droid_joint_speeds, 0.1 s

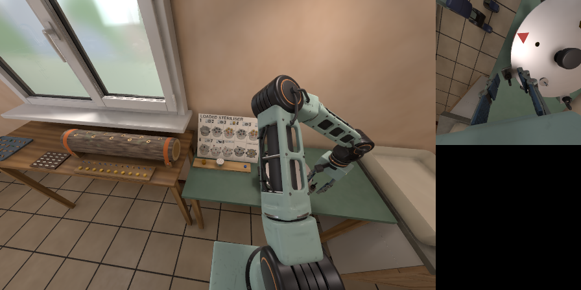R joints -13 57 -69 112 64 61 145, 391 -270 181, 0 1 -100, 77 63 1, 50. Torso joints 439. Base. Camera 1 144 797, 70 7 -71, 11 -99 0

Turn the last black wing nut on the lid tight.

[0.05, -0.25, 0.23, 0.05, -0.24, -0.33, -1.58, 0.64, 0.000, 0.000, 0.000, 0.00]
